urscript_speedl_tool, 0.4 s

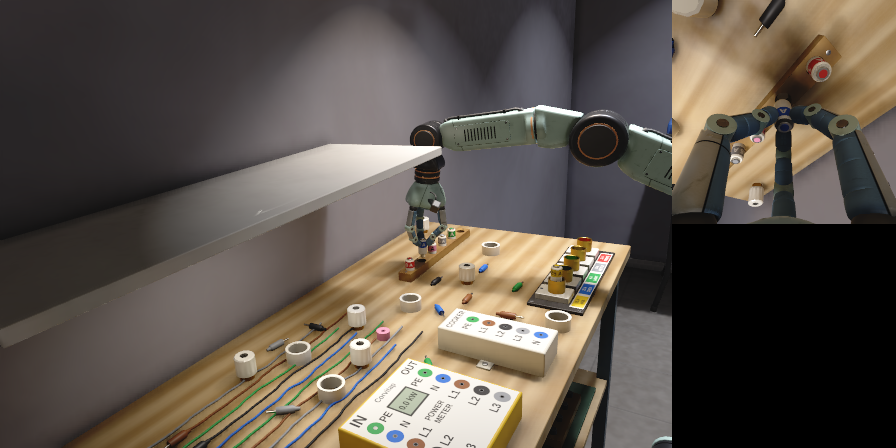R 177 435 1191, -9 99 5, -90 -10 43, 15, tips 0 -15 146, 13 8 146, -15 8 146. Base. Camera 514, -3 30 95, 100 9 0

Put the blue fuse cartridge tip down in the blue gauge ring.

speedl(in_tool([0.019, -0.168, -0.068, 0.20, 0.07, -0.57]), a=5)
rq_move(255)
set_thumb([0.000, 0.006, -0.005])
set_index([-0.006, -0.003, -0.004])
set_middle([0.005, 0.000, -0.005])
set_base([0.000, 0.000, 0.000])
